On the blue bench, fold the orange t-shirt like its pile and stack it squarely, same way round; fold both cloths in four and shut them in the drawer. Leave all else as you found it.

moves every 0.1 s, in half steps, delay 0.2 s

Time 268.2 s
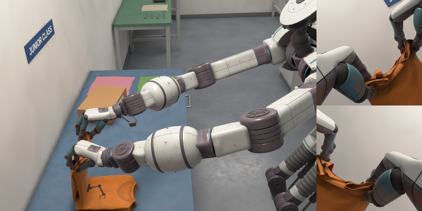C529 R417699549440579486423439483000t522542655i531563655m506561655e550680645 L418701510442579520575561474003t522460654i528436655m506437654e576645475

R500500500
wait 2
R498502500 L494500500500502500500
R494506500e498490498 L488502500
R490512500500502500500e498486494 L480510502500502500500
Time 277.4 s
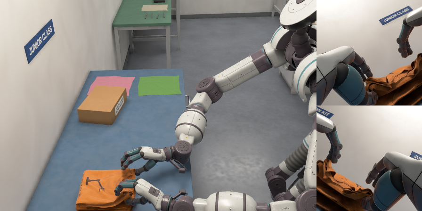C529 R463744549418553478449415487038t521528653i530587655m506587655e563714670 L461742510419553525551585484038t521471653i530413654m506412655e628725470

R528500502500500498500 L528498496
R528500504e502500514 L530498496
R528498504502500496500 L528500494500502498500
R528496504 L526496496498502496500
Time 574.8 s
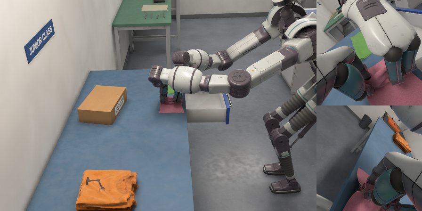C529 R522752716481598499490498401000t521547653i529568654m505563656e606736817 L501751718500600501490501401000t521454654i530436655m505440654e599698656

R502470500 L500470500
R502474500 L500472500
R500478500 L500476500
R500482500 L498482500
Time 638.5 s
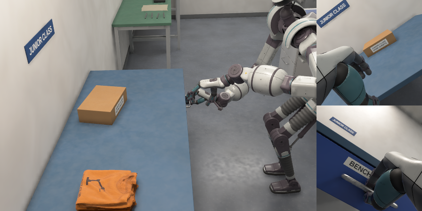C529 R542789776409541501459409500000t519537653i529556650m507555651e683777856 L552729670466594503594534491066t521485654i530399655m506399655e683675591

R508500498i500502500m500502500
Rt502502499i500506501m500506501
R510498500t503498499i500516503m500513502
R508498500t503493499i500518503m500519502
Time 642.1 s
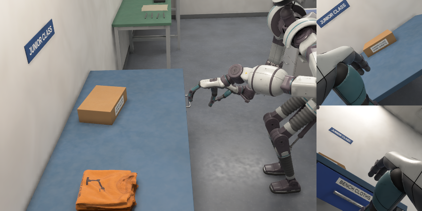C529 R586776775409542501458409501090t521502653i530613655m506613654e713773868 L552729670466594503594534491090t521498654i530387655m505387655e683675591

hold
hold
hold
hold
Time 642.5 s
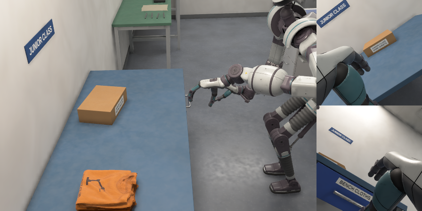C529 R586776775409542501458409501090t521502653i530613655m506613654e713773868 L552729670466594503594534491090t521498654i530387655m505387655e683675591

done
